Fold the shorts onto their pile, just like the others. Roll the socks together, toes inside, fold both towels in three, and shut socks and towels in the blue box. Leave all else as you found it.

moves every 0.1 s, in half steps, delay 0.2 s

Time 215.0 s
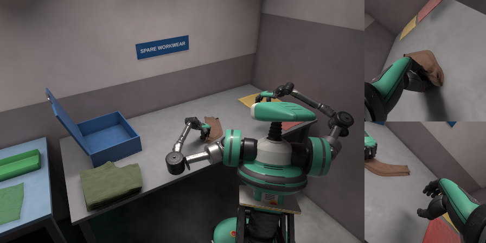C533 R623697596486598516436479574048t515515625i521579626m504578626r487579621l473581609e709687525 L530743576504599510424510436003t515464625i522446626m504448626r487453622l472451609e482710479

L500498500493500505500
L502496499493500507500
L502496499493500507500
L503494500491500509500
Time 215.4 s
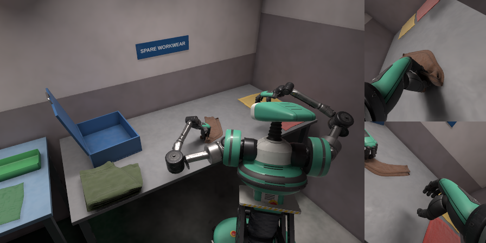C533 R623697596486598516436479574048t515515625i521579626m504578626r487579621l473581609e709687525 L530742576501600506424504436003t515464625i522447626m504448626r487453622l472451609e481709482

L501494502491500509500
L504494502493500510500
L503494500494500509500
L504492502493500507500
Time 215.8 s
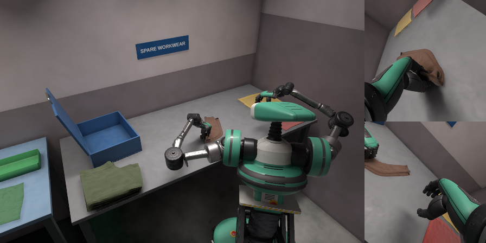C533 R623697596486598516436479574048t515515625i521579626m504578626r487579621l473581609e709687525 L530741576494600500424496436002t515465625i522447626m504448626r487453622l472451609e480707486

L501494502491500509500
L502496503491500509500
L503496500491500509500
L503496500491500509500
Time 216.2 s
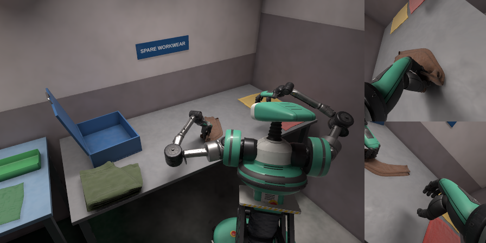C533 R623697596486598516436479574048t515515625i521579626m504578626r487579621l473581609e709687525 L530741576489599494424488436002t515465625i522447626m504448626r487453622l472451609e479705491

L504496502494500509500
L504498502494500509500
L504498502491500509500
L502498503491500509500
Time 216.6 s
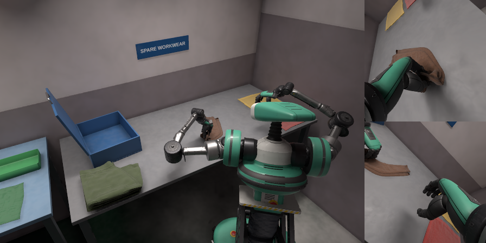C533 R623697596486598516436479574048t515515625i521579626m504578626r487579621l473581609e709687525 L531740576484598490425481437002t515465625i522447626m504448626r487453622l472451609e479704496

L504498502493500510500
L504498502494500509500
L505498504491500509500
L505498504491500509500
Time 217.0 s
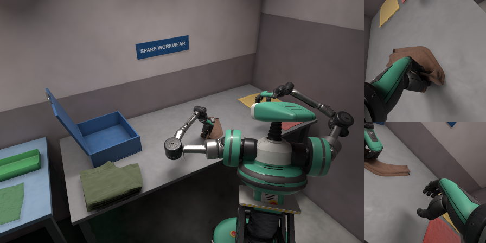C533 R623697596486598516436479574048t515515625i521579626m504578626r487579621l473581609e709687525 L531740577478596485426473438002t515465625i522447626m504448626r487453622l472451609e479703501

L505498504493500510500
L505498504494500509500
L506498505494500509500
L506498505491500509500
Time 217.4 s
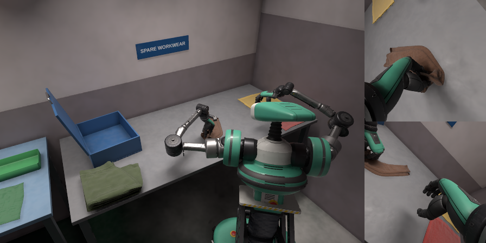C533 R623697596486598516436479574048t515515625i521579626m504578626r487579621l473581609e709687525 L532739577471594480428465440002t515465625i522447626m504448626r487453622l472451609e479702507

L508500504491500509500
L506500505493500510500
L505500504494500509500
L505498504493500507500
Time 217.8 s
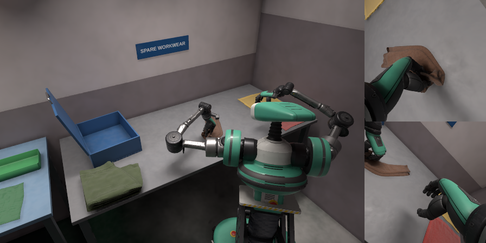C533 R623697596486598516436479574048t515515625i521579626m504578626r487579621l473581609e709687525 L533739578465590475431457442002t515465625i522447626m504448626r487453622l472451609e480701513

L505500504495500506500
L504500502496500505500
L503500500
hold
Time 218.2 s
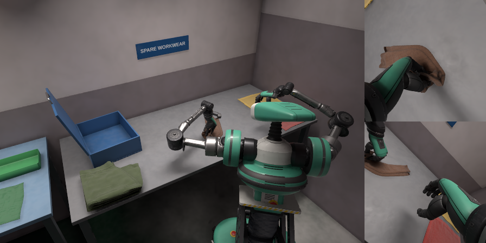C533 R623697596486598516436479574048t515515625i521579626m504578626r487579621l473581609e709687525 L534739579462588472432453443002t515465625i522447626m504448626r487453622l472451609e481701518

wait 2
L501498502504500495500t503469486i498515493m500506496r500496500l499496501
L505496504509500489500t501491496i499497499m500491500r499483502l497485502
L505494504512500486500t500514499i500479500m500477500r499476501l499473501
L505494504512500486500t500522499i500477500m501480500r500477500l501473499
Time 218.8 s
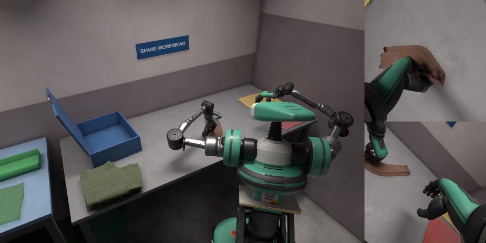C533 R623698596486598516436479574048t515515625i521579626m504578626r487579621l473581609e709687525 L534739579464589473432455443003t515464625i521447626m504447625r487451622l472449610e481701516

L506496505511500487500t500525500i500482499m501486499r501487498
L506496505511502487500t500512500i500490499m500491500r501492498l502492498
L506498505512502486500r501494499
L506498505512500486500i500498500
